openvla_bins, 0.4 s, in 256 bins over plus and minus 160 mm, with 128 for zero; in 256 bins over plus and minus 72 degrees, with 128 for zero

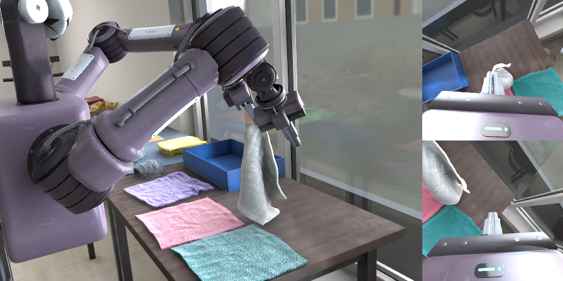R 205 2 1034, 49 71 50, 87 -36 -34, 0. L 127 -58 1182, 51 75 43, 4 48 -88, 3. Base. Camera 544, -8 -97 -25

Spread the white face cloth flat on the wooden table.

123 165 147 132 106 119 73 129 128 127 128 128 128 11 128 128 128
